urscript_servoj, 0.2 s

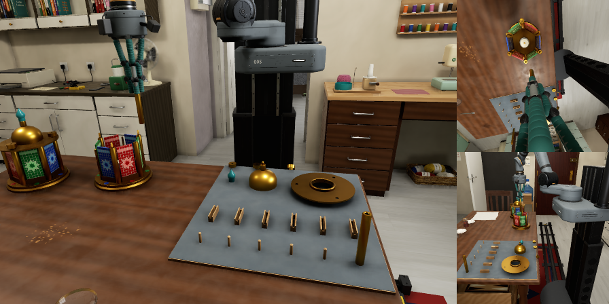R joints 37 22 21 118 -12 49 -5, 348 -364 288, 0 1 -100, -92 -38 0, 14. Torso joints 861. Base. Camera 1176 -21 430, -92 -10 -37, -9 100 -4
servoj([0.6530, 0.3761, 0.3609, 2.0535, -0.2163, 0.8523, -0.0786])
rq_move(227)
set_torso([0.861])
set_base([0.000, 0.000, 0.0000])

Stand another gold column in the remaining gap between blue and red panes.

servoj([0.7437, 0.3957, 0.4267, 1.9654, -0.2245, 0.8797, -0.1267])
rq_move(255)
set_base([0.000, 0.000, 0.0001])
